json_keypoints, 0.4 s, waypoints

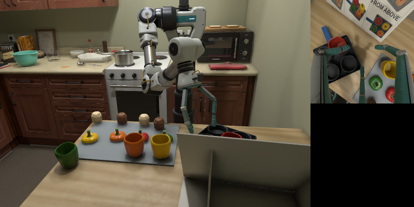R 633 14 130, 37 21 -90, 0 -97 -22, 93, tips 0 -53 199, 46 27 199, -46 27 200. Base. Camera 1356 -89 544, -91 -7 -40, -5 100 -4
{"arm": {"points": [588.4, -10.8, 238.6, 633.3, 68.9, 142.6, 633.0, -41.2, 117.5], "thumb": [0.0, -52.6, 199.1], "index": [45.8, 26.6, 199.5], "middle": [-45.8, 26.6, 199.7]}, "base": [0.0, 0.0, 0.000]}

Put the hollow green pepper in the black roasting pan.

{"arm": {"points": [603.3, -173.1, 249.3, 672.7, -114.7, 152.3, 633.5, -218.4, 128.2], "thumb": [0.0, -52.9, 199.1], "index": [45.8, 26.5, 199.5], "middle": [-46.0, 26.4, 199.8]}, "base": [0.0, -0.1, 0.000]}
